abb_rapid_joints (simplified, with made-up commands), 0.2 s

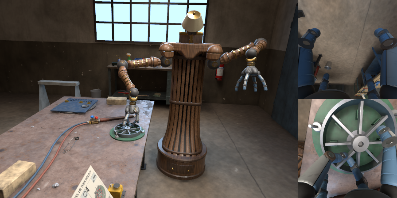R joints 68 88 -114 103 74 -62 149, 647 -462 803, 13 -4 -99, -32 -95 0, 1, tips 0 -11 178, 115 0 177, 0 10 178, -116 0 177. L joints 95 117 -84 127 102 -64 -3, 550 480 1163, 32 4 -95, -75 62 -23, 195, tips 0 110 179, 110 0 179, 0 -110 179, -110 0 179. Torso joints 312. Base. Camera 2238 -53 1571, -94 -15 -31, -17 99 3
T_ROB_R: MoveAbsJ [68.4,87.6,-114.5,102.9,74.1,-62.3,148.9], v10, fine, tool0;
T_ROB_R: g_MoveTo 1.0;
T_ROB_R: Set_thumb [0.0,-10.6,177.9];
T_ROB_R: Set_index [115.0,-0.1,176.9];
T_ROB_R: Set_middle [0.2,10.0,178.2];
T_ROB_R: Set_ring [-116.0,0.1,177.4];
T_ROB_L: MoveAbsJ [95.4,116.6,-83.9,126.7,102.3,-64.3,-3.3], v10, fine, tool0;
T_ROB_L: g_MoveTo 195.4;
T_ROB_L: Set_thumb [0.0,109.7,178.8];
T_ROB_L: Set_index [109.8,0.0,178.8];
T_ROB_L: Set_middle [0.0,-109.8,178.8];
T_ROB_L: Set_ring [-109.8,0.0,178.8];
Set_torso [311.5];
Set_base [0.0,0.0,0.0];

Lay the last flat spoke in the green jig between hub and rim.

T_ROB_R: MoveAbsJ [68.2,86.7,-115.0,102.3,73.2,-61.9,148.9], v60, fine, tool0;
T_ROB_R: g_MoveTo 0.0;
T_ROB_R: Set_thumb [0.0,14.7,159.8];
T_ROB_R: Set_index [115.1,-0.1,176.8];
T_ROB_R: Set_middle [-0.6,-25.9,149.2];
T_ROB_R: Set_ring [-115.9,0.1,177.5];
